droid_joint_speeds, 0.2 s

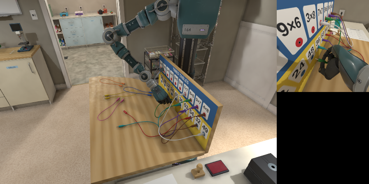R joints 26 65 -93 115 -1 -5 81, 239 -81 75, -30 48 -83, 85 53 0, 1, tips 18 35 106, 19 57 107, 6 46 62, -10 43 56, -22 42 51. Torso joints 859. Base. Camera 1073 -39 689, -80 -23 -55, -26 97 -4

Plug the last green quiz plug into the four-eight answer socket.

[-0.01, -0.01, 0.01, 0.00, 0.00, -0.01, 0.00, 1.00, 0.000, 0.000, 0.000, 0.000, 0.000, 0.000, 0.000, -0.005, 0.001, 0.000, 0.000, 0.000, 0.000, 0.000, 0.000, 0.000, 0.000, 0.000, 0.00]
